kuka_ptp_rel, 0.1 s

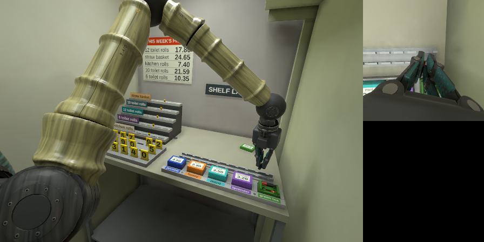R joints 147 17 -84 115 59 -45 -68, 248 -835 921, 14 -21 -97, -83 -56 0, 9. Torso joints 467. Camera -212 -368 1249, 92 -26 -30, -26 -96 4

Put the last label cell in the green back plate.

PTP_REL {A1 -1.15, A2 -0.38, A3 -0.68, A4 0.59, A5 0.93, A6 -0.17, A7 3.00}
GRIP(0.0)
